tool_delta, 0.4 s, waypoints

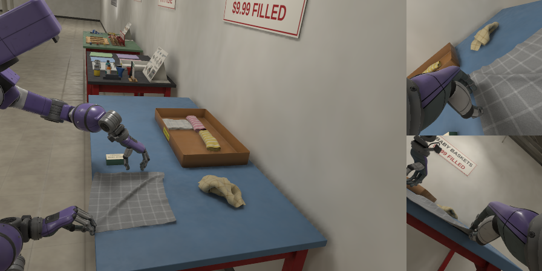R -269 681 824, 77 57 27, 54 -82 19, 0, tips 16 41 123, 22 53 125, 4 49 124, -13 47 122. L -206 656 1196, -1 100 0, -96 -1 -29, 43, tips 15 -18 124, 21 -76 126, 4 -76 125, -13 -77 122. Base. Camera 694, 5 37 93, 99 -12 0

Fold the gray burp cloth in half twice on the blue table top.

R501500501501500500500t502515494i498491496m501497498r500501499 L502563501499500503506t500503500i500498500m500497500r500498500 B500500500
